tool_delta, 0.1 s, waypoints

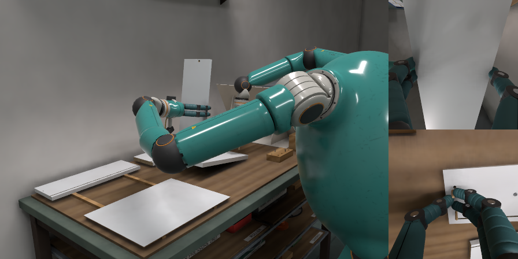R 172 400 1407, -9 99 -12, -65 -15 -74, 0, tips 0 -8 145, 12 8 147, -12 4 146. L -11 228 1245, 63 17 76, -77 0 64, 110, tips 0 65 146, 12 -63 147, -12 -63 147. Base. Camera 480, -1 24 97, 100 3 0

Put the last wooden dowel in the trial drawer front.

R500499507500499500500t500503499i500494498m500500500 L499499499500500500486t500461500i500536501m500532501 B500501500
